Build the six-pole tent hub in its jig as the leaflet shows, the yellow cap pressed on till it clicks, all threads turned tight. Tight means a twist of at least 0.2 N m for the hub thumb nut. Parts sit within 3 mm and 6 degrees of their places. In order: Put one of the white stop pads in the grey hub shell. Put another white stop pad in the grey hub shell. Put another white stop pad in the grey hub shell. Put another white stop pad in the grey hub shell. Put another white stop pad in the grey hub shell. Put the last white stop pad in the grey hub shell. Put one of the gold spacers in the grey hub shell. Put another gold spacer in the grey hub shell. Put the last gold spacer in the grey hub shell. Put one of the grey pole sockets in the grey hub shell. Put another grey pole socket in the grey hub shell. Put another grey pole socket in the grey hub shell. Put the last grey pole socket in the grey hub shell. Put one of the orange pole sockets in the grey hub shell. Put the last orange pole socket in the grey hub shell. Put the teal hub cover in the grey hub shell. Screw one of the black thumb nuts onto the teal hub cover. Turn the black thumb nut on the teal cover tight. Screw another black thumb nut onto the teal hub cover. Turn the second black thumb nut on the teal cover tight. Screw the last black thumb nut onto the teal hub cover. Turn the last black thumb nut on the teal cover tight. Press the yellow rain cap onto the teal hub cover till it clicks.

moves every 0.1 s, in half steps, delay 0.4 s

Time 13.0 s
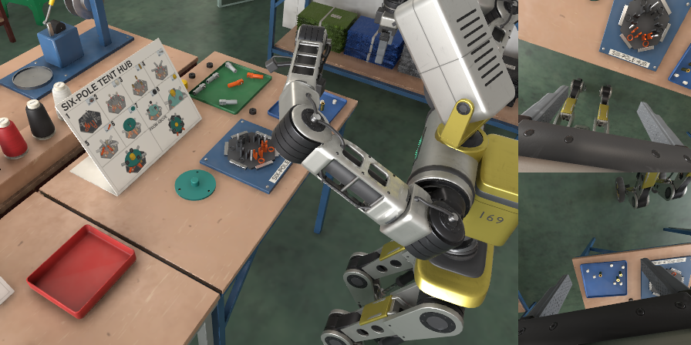C546 R599670543500600500458500409110e668635536 L534679474500600500542500591110e524630403

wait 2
R502504501500502500500
R502512501497506501500
R502520501497512501500
R502528501495514502500e503526508
R500534500495516502500e506536511
R497540497493520502500e504538512
R495546491493522502500e502540512
R490550487491520501500e496548516
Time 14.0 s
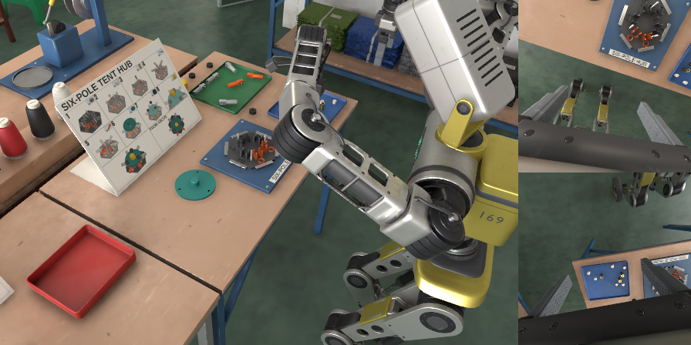C546 R599674543499600498452497413110e669638536 L534679474500600500542500591110e524630403

R483552483491520501500e489546517
R477552476492520499500e486546518
R473550470494518498500e479544520
R468548466496516499500e472542521
R466546461496514499500e466536521
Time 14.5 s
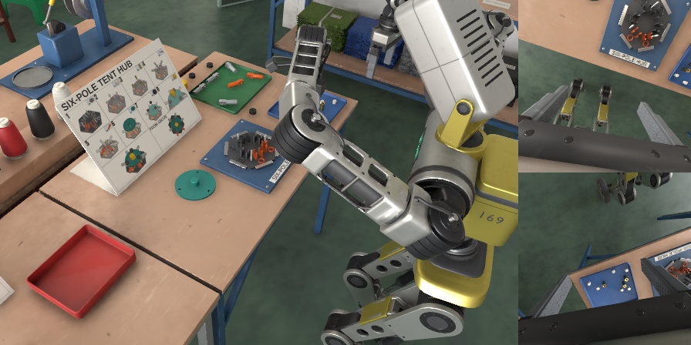C546 R597687541497599491436491424110e668650540 L534679474500600500542500591110e524630403

R465540458499512497500
R465534458501510496500
R467530459503508497500e457516517 Le500500500
R472526461505508498500e459506516
R472522461507508498500e457500515
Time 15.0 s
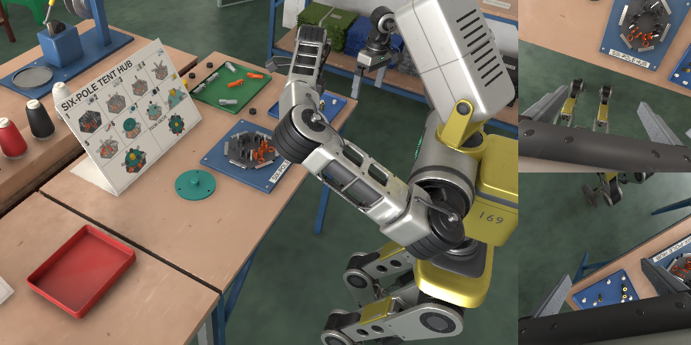C546 R588700531497599488425490435110e660661546 L534679474500600500542500591110e524630403

R477520465508506497500e459496512 Le500498500
R484516474507504498500e464494509
R487510480509504499500e472492506 Le502500501
R490508481507504498500e473492504
R493506486506502500500e482492502
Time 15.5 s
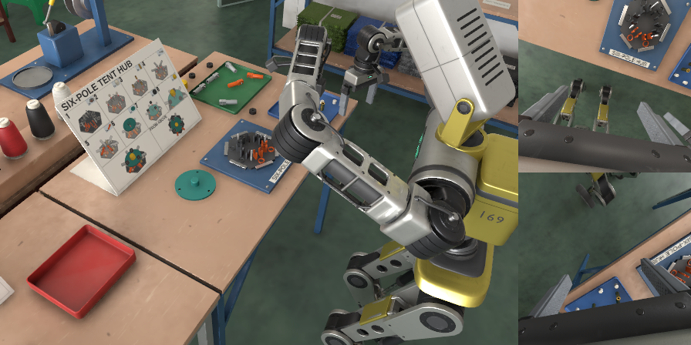C546 R580707520499600494420496440110e648663549 L534679474500600500542500591110e524630403

R497504492504500500500e488494502
R499502497e494494500
hold
R500500500
R500500500500502500500
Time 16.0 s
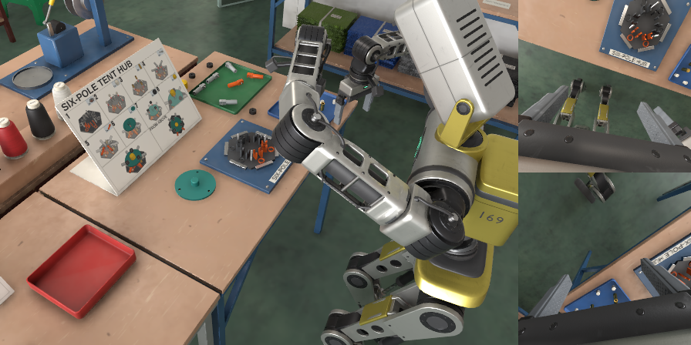C546 R578709516500600500419500442110e641661551 L534679474500600500542500591110e524630403

hold
R500500500500500500500
B500500495
B499500485
B499500474
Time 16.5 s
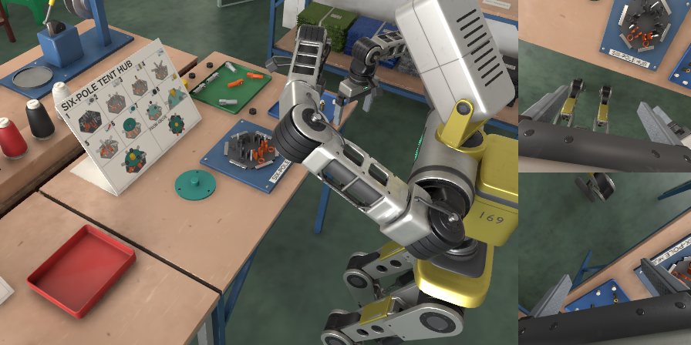C546 R578709516500600500418500442110e641661551 L534679474500600500542500591110e524630403

R502500501 B498500463
L501500503 B498500453
B497500444
R502500501 L502500501 B497500437
B496500431
